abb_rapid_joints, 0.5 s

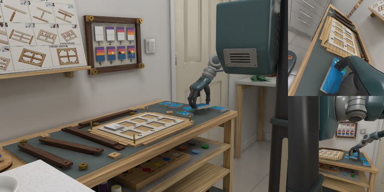R joints 80 82 -109 125 97 -36 -41, 360 -201 60, 0 0 -100, 32 95 0, 66, tips 15 6 124, 24 87 125, 7 87 126, -9 40 59, -21 40 54. Torso joints 701. Base. Camera -322 891 357, 68 -70 -19, -72 -69 -4
MoveAbsJ [80.0,82.2,-108.7,124.6,96.6,-36.2,-41.4], vmax, fine, tool0;
g_MoveTo 65.6;
Set_thumb [15.5,6.1,124.5];
Set_index [23.9,86.7,125.4];
Set_middle [6.5,86.8,125.6];
Set_ring [-9.5,39.8,59.1];
Set_little [-21.2,39.8,53.8];
Set_torso [701.2];
Set_base [0.0,0.0,0.0];

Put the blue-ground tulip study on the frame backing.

MoveAbsJ [71.0,63.6,-98.1,130.0,49.1,-43.1,29.2], vmax, fine, tool0;
g_MoveTo 51.0;
Set_thumb [15.8,18.7,124.4];
Set_index [23.2,81.1,125.4];
Set_middle [6.4,81.3,124.7];
Set_ring [-10.4,41.6,56.9];
Set_little [-21.3,41.1,51.8];
Set_base [-0.1,0.2,0.0];
